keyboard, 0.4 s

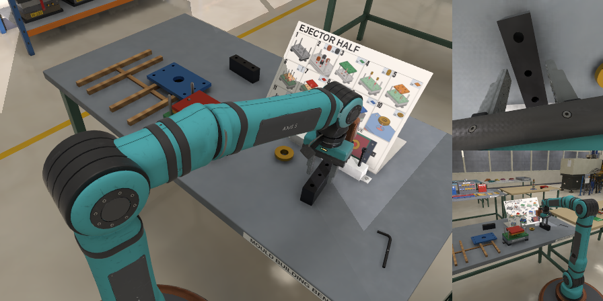R 251 738 687, 0 100 0, -82 0 57, 48. Base. Camera 793, 0 69 72, 100 -1 0

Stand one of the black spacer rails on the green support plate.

> a1 r1 w1 x48
